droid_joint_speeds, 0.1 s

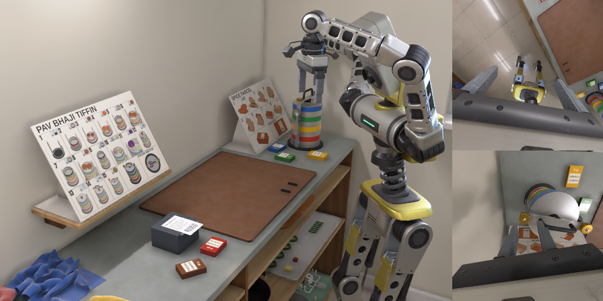R joints 53 134 -71 58 116 -96 140, -21 -724 302, 0 0 -100, 51 86 0, 36. L joints 158 13 -130 67 -26 106 -141, 389 110 507, 0 0 -100, 0 -100 0, 110. Torso joints 478. Base. Camera 1001 1452 928, -24 -89 -38, -97 26 0

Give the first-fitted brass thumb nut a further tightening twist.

[0.06, 0.05, 0.21, 0.22, -0.12, -0.12, -1.08, 0.67, 0.00, 0.00, 0.00, 0.00, 0.00, 0.00, 0.00, 0.00, 0.000, 0.000, 0.000, 0.00]
